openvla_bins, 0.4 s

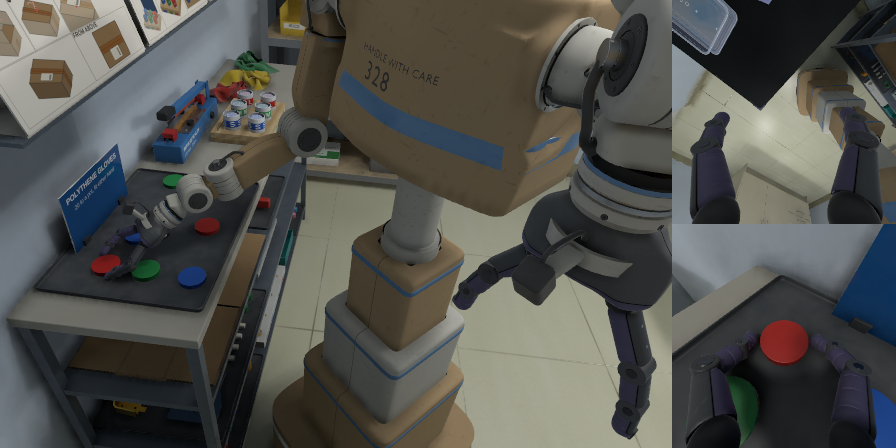R -487 82 988, -78 63 -2, -48 -57 67, 63, tips 0 -40 146, 0 40 147. L 165 104 377, -6 78 62, -63 -51 58, 126, tips 0 75 146, 0 -74 147. Base. Camera 722, 6 -78 -62

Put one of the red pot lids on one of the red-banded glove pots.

128 128 128 128 128 128 75 128 144 124 128 106 123 128 128 128 128 128 128 255 128 128 128 128 128 128 128 128 128
